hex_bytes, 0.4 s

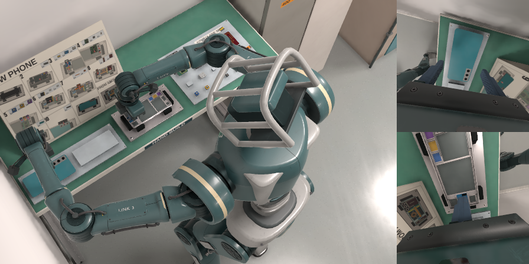R -163 1684 887, 1 100 1, 60 0 -80, 0. L -423 1649 678, 0 100 0, -59 0 80, 88. Base. Camera 1725, 3 90 44, 100 -4 0

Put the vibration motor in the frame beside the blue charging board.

8027FE793800800800A2E800800800800800800345800800800
